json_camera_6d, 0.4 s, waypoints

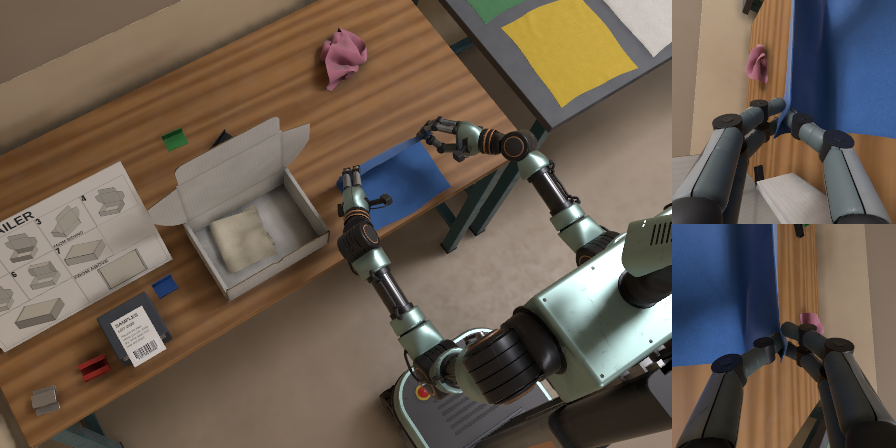R 219 -221 1796, -85 -17 49, -23 -72 -65, 0, tips 0 -7 146, 12 5 147, -12 3 147. L 43 -115 1744, -2 -66 75, 24 72 65, 0, tips 0 6 147, 12 -6 147, -12 -5 148. Base. Camera 2476, 6 -37 -93
{"right": {"position": [0.219, -0.221, 1.796], "rotation": [-0.471, 0.670, -0.574, -0.231, -0.722, -0.653], "gripper": 0.000, "thumb": [0.000, -0.007, 0.146], "index": [0.012, 0.005, 0.147], "middle": [-0.012, 0.003, 0.147]}, "left": {"position": [0.043, -0.115, 1.744], "rotation": [0.971, -0.193, -0.140, 0.238, 0.724, 0.648], "gripper": 0.000, "thumb": [0.000, 0.006, 0.147], "index": [0.012, -0.006, 0.147], "middle": [-0.012, -0.005, 0.148]}, "base": [0.000, 0.000, 0.000]}

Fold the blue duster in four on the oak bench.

{"right": {"position": [0.241, -0.183, 1.802], "rotation": [-0.469, 0.676, -0.568, -0.224, -0.713, -0.664], "gripper": 0.000, "thumb": [0.000, 0.005, 0.141], "index": [0.012, -0.004, 0.143], "middle": [-0.012, -0.006, 0.143]}, "left": {"position": [0.064, -0.077, 1.749], "rotation": [0.975, -0.178, -0.134, 0.222, 0.719, 0.659], "gripper": 0.000, "thumb": [0.000, -0.007, 0.140], "index": [0.012, 0.004, 0.143], "middle": [-0.012, 0.006, 0.143]}, "base": [0.000, 0.000, 0.000]}
